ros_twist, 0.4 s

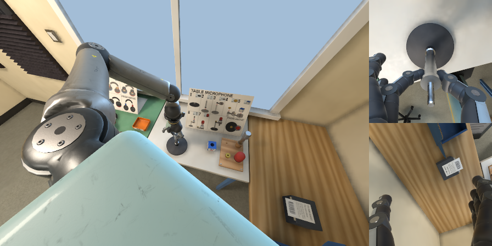R 407 -535 473, 0 0 -100, 0 100 0, 126, tips 0 -75 145, 23 74 147, 0 74 147, -23 74 147. L 367 318 150, -2 -1 -100, 2 -100 1, 15, tips 0 17 143, 23 -77 145, 0 -16 145, -23 -80 144. Base. Head 38 55. Camera 111 44 812, 45 36 -82, 62 -78 0

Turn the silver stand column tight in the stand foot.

right_twist: {linear: {x: 0.000, y: 0.000, z: 0.000}, angular: {x: 0.00, y: 0.00, z: 0.00}}
right_gripper: {position: 0.126}
right_thumb: {thumb_x: 0.000, thumb_y: 0.000, thumb_z: 0.000}
right_index: {index_x: 0.000, index_y: 0.000, index_z: 0.000}
right_middle: {middle_x: 0.000, middle_y: 0.000, middle_z: 0.000}
right_ring: {ring_x: 0.000, ring_y: 0.000, ring_z: 0.000}
left_twist: {linear: {x: -0.001, y: -0.001, z: -0.001}, angular: {x: 0.00, y: 0.00, z: 0.00}}
left_gripper: {position: 0.120}
left_thumb: {thumb_x: 0.000, thumb_y: 0.175, thumb_z: 0.022}
left_index: {index_x: 0.000, index_y: 0.006, index_z: 0.004}
left_middle: {middle_x: 0.000, middle_y: -0.194, middle_z: 0.038}
left_ring: {ring_x: 0.000, ring_y: 0.013, ring_z: 0.005}
cmd_vel: {linear: {x: 0.000, y: 0.000}, angular: {z: 0.000}}
head: {pan: 0.00, tilt: 0.00}
